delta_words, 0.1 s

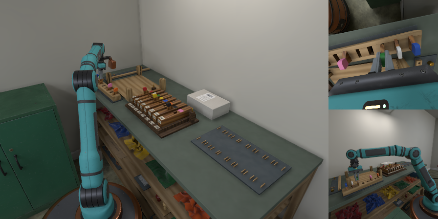R -507 645 1584, -7 100 -3, -62 -2 79, 10. Base. Camera 1610, 0 51 86, 100 1 0

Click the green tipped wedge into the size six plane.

R left 7 up 4 near 6 tipaway 5 tipright 7 close 10 B500500500
